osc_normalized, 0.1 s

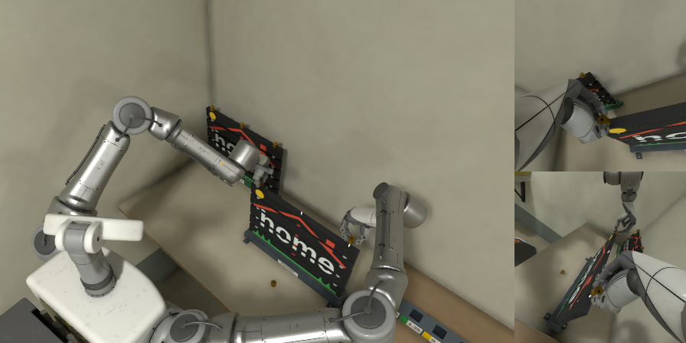R 641 -401 349, 0 0 -100, 13 99 0, 12, tips 16 36 135, 26 65 136, 7 64 135, -11 46 60. L 691 -21 338, 0 0 -100, -98 -21 0, 13, tips 16 -35 134, 26 -65 135, 7 -63 135, -11 -47 60. Base. Camera -131 -519 1270, 62 39 -68, 56 -83 4

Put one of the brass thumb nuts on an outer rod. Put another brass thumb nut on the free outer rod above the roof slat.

[-0.004, -0.001, -0.015, 0.000, 0.000, 0.000, 1.00, 0.000, 0.000, 0.000, 0.000, 0.000, 0.000, 0.000, 0.000, 0.000, 0.000, 0.000, 0.000, 0.000, 0.000, 0.000, 0.000, 0.000, 0.000, 1.00, -0.006, 0.000, 0.000, 0.000, 0.000, 0.000, 0.000, 0.000, 0.000, 0.000, 0.000, 0.000, 0.000, 0.000, 0.000]
